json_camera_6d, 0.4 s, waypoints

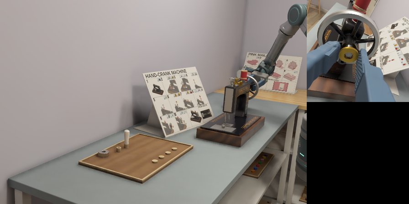R 471 -86 1903, -62 41 -67, -79 -33 53, 32. Base. Camera 521, 5 -97 -23
{"arm": {"position": [0.471, -0.086, 1.903], "rotation": [0.004, -0.853, -0.522, -0.786, -0.325, 0.525], "gripper": 0.032}, "base": [0.000, 0.000, 0.000]}

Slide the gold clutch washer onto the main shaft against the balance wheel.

{"arm": {"position": [0.465, -0.084, 1.894], "rotation": [0.004, -0.853, -0.522, -0.786, -0.326, 0.526], "gripper": 0.027}, "base": [0.000, 0.000, 0.000]}
